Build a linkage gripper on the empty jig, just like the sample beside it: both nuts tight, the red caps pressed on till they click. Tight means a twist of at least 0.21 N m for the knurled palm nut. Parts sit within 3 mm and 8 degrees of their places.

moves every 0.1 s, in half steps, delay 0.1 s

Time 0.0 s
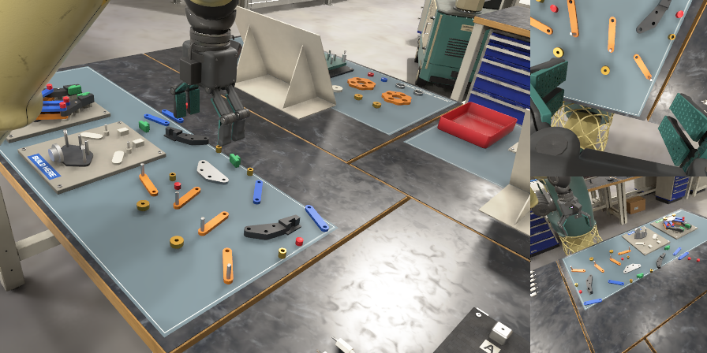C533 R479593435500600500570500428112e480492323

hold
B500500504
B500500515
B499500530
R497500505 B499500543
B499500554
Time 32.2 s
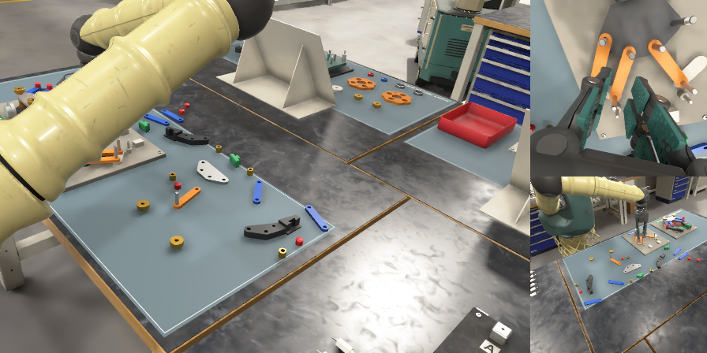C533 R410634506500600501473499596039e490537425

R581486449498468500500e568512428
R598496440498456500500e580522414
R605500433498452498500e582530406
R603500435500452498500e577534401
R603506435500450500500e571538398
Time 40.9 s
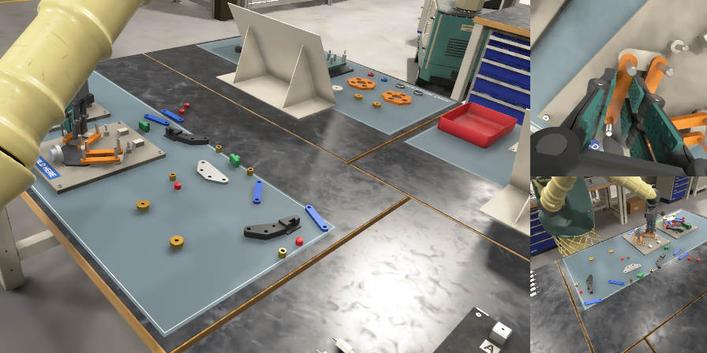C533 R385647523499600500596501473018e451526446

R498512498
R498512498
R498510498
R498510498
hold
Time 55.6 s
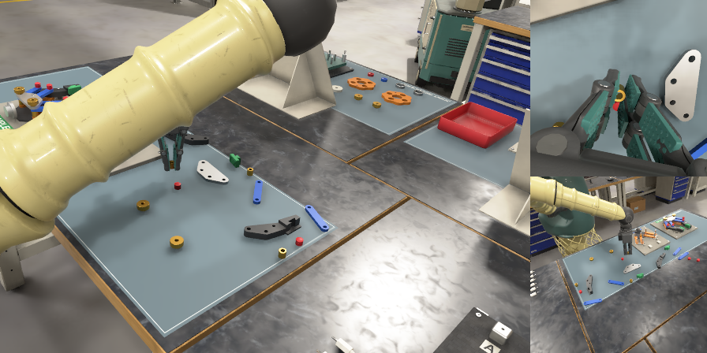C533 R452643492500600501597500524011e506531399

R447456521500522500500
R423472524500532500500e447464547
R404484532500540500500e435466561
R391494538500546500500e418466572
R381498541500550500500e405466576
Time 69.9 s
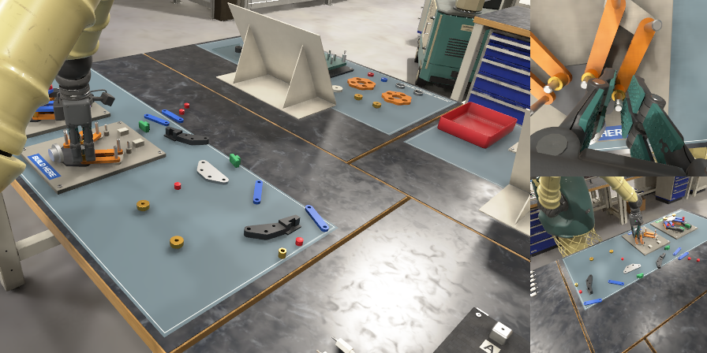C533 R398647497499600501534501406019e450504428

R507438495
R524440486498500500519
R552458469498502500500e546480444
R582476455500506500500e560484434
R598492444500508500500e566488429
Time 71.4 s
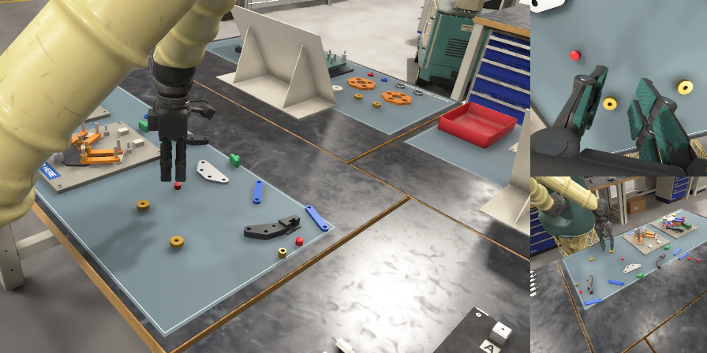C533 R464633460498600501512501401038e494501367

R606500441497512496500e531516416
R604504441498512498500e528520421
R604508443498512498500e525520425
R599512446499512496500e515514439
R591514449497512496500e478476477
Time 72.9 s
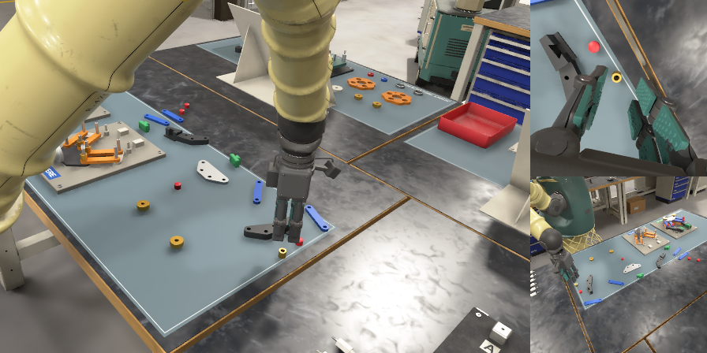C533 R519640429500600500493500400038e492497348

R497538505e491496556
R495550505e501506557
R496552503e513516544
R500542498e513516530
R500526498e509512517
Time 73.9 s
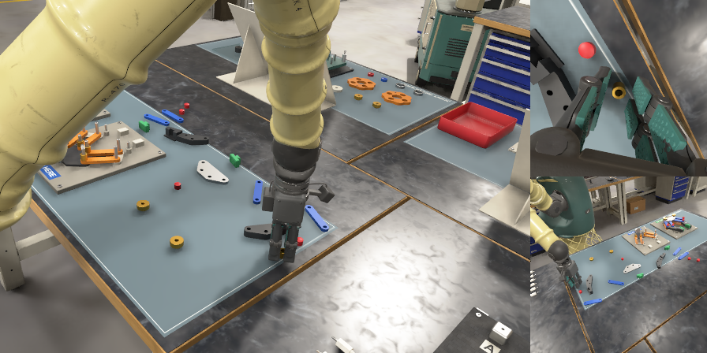C533 R518654430500600500493500400030e494500362

hold
hold
hold
hold
hold
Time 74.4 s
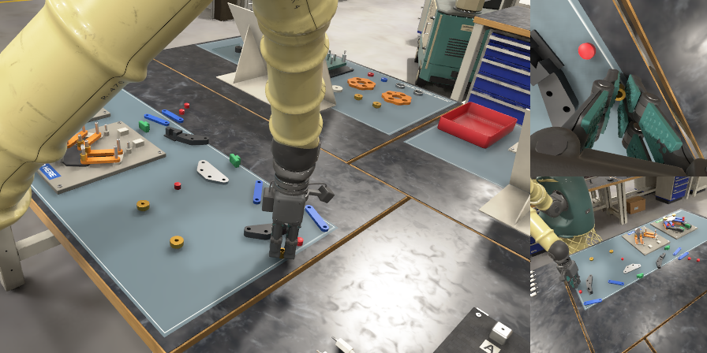C533 R518654430500600500493500400011e493500362

hold
R498470500e496492474
R498438500
R489416506
R474414514e450456480
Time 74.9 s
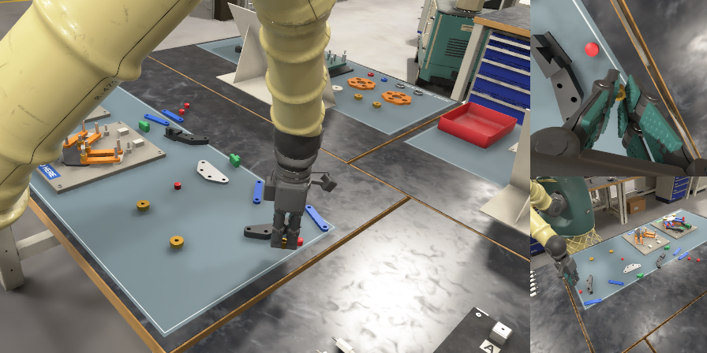C533 R518643430501600501493501400011e489495355

R446432533e438452518
R421456549e440460540
R404480560e450474553
R397494563500500502500
R393500566
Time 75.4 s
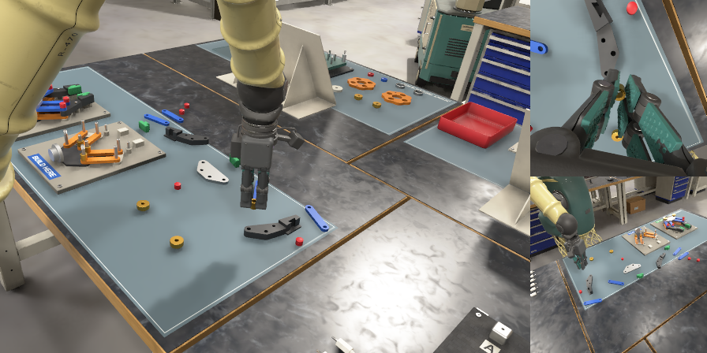C533 R496632443501600500493500400011e473485367

R389500568e454488566
R388500571e455492564
R389500568e452494566
R389500568e450496565
R389500568e447498563
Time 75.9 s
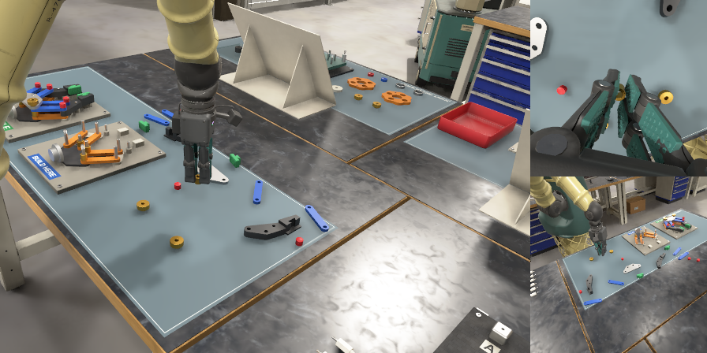C533 R466632462501600500493500400011e457482386

R389502568e453504560
R391500568e458508555
R391500568e454508556
R391500568e446510557
R391500568e440512556
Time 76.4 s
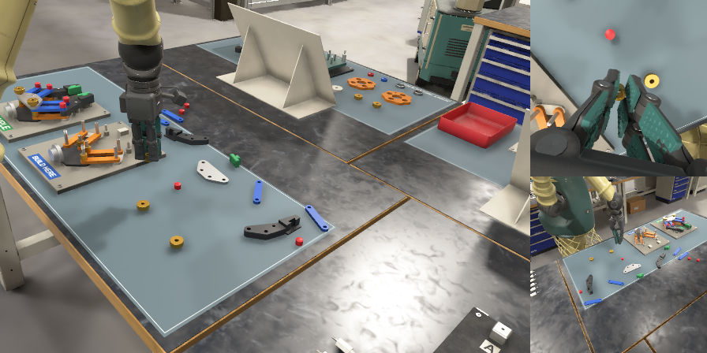C533 R439632478501600499493499400011e445482400

R389500568e440514556
R389500568e438516554
R391502568e437518552
R392500570e437522550
R392500570e437524549
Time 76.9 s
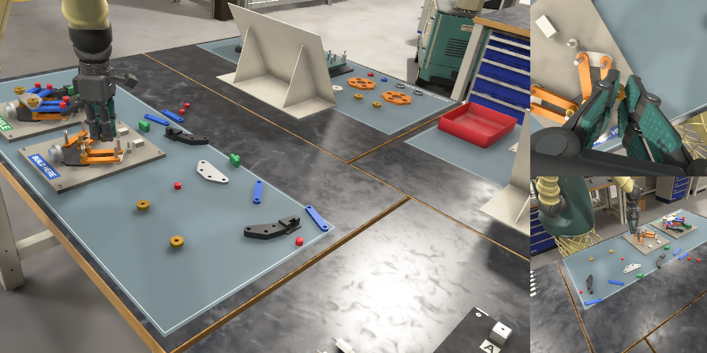C533 R406632499501600499493499400011e423488418

R393500568e437526547
R399502563e440526544
R421506549e455524536
R448512532
R478510518
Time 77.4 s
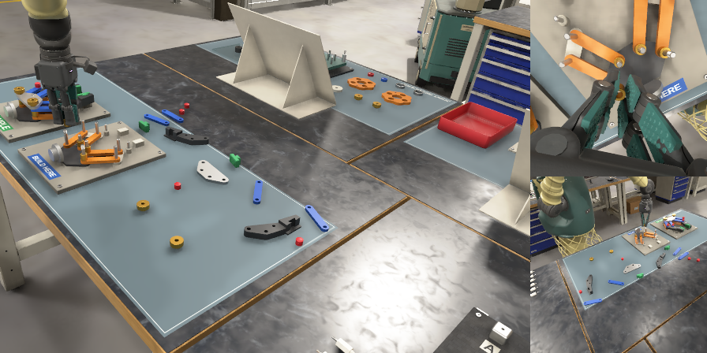C533 R383633513501600499493499400011e408494429

R495508505
R500506500
R500504500
R500502500
hold
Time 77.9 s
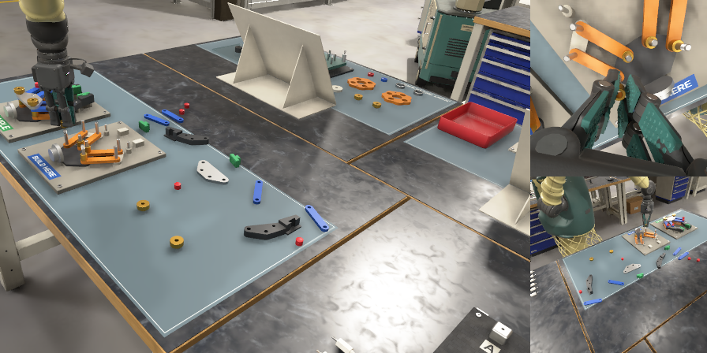C533 R382635514500600500493500400011e407495430

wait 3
R500502500
R500506500
R500510498
R500510498
R498510500
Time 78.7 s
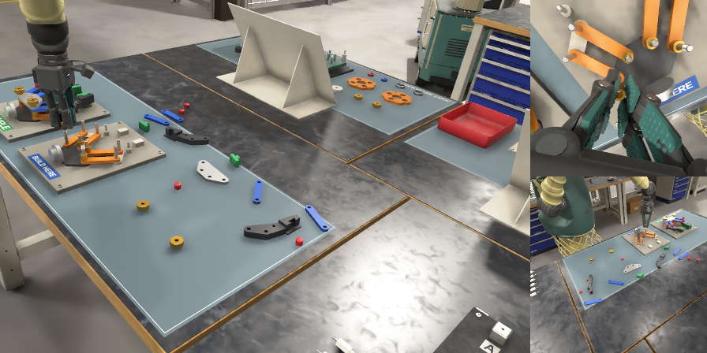C533 R382637514500600500493500400011e407496431

R498510500
R500512500
R500512500
R500510498
R500510498
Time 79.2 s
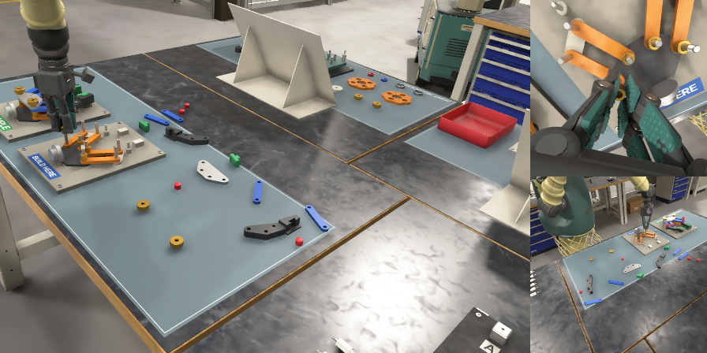C533 R382640514500600500493500400011e406498433

R500512500
R500512500500500502500
R500510500
R500510500
R498510498
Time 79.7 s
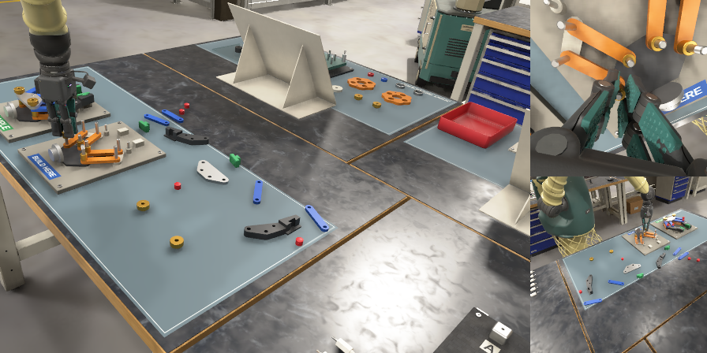C533 R382643514499600500493500400011e407499434

R498510498
R500510500
R500510500
R500512500
R500512500
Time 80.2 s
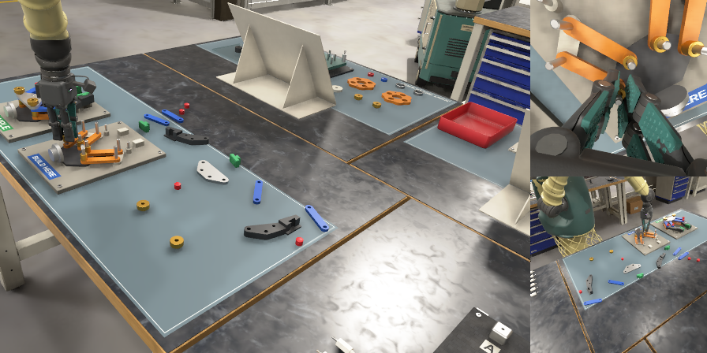C533 R382646514499600500493500400011e406501436

R500510500
R500506500
R500506500500500500510
R500504500500500500508e505502503
Re504502501
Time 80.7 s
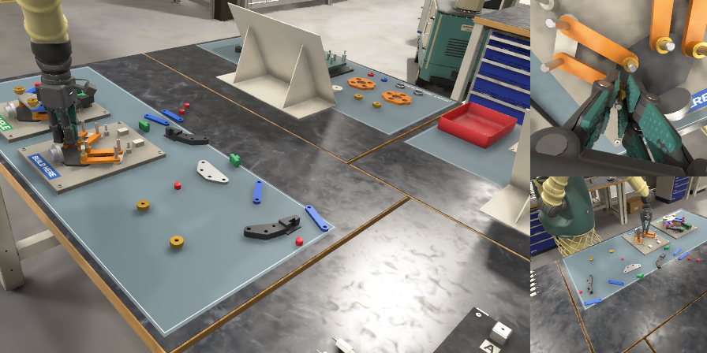C533 R382647514499600500493500400011e406501437

hold
R498498498
hold
hold
hold
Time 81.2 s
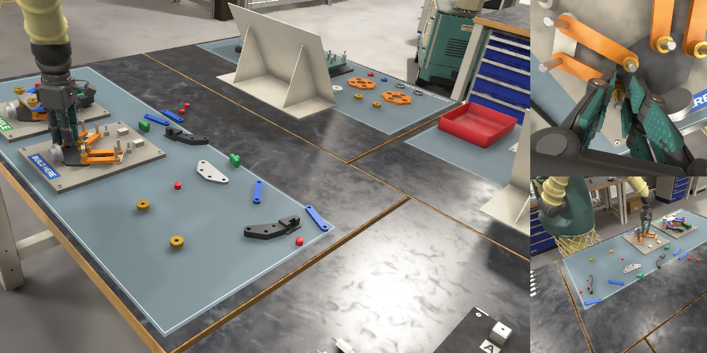C533 R382648514499600500493500400019e406501437

R500474500
R502448500
R511436492e519466465
R528440483500500500537e530466461
R560460470500498500500e546468458
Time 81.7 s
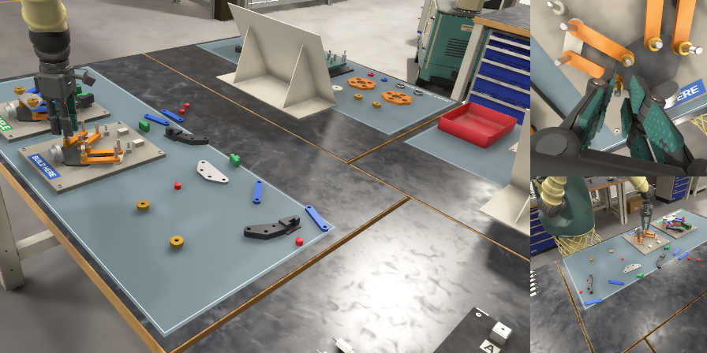C533 R383637512499600501493501400019e410495429

R588480456500494500500e562472458
R603492445498492500500e574476458
R610498442498492498500e578480457
R610500440500492498500
R610498440500490498500
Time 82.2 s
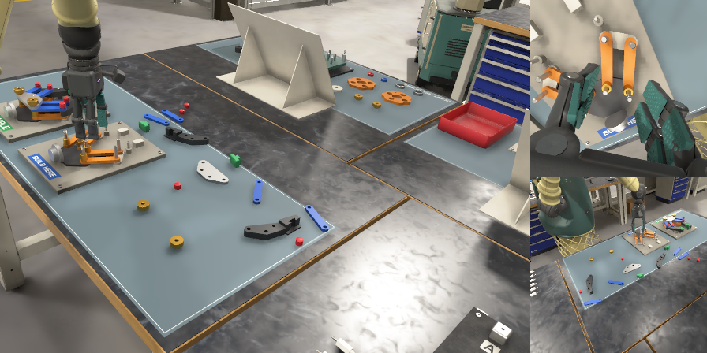C533 R409633499499600501499501400056e430488417

R610498440498490498500e579490451
R610500442498490500500
R612502442498490500500
R610500440500490498500e568496443
R608498440500490498500e569498438
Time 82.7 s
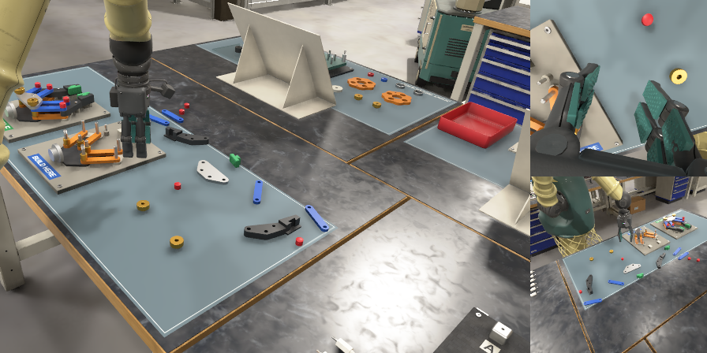C533 R440633483499600500509501400056e452486401

R610498440498490498500e569502438
R612500442498490498500e567506437
R612500442500490498500e565508435
R610502442499490496500e562512433
R610508442499490496500e561518438
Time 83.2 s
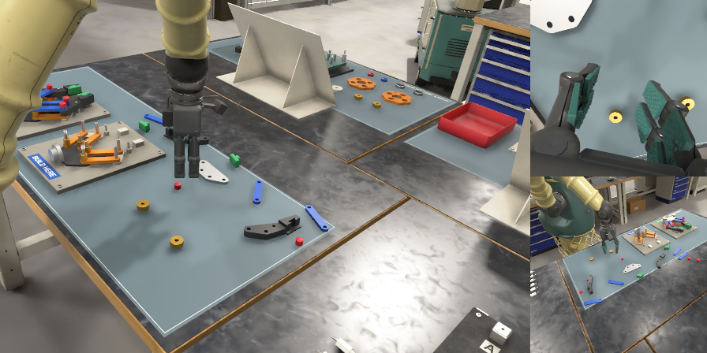C533 R467633468499600501518501402056e468487386

R610514442498490498500e559522440
R610516442498492498500e558524442
R607520445500494498500e552526445
R599518448500494498500e545526450
R577514459e531520465
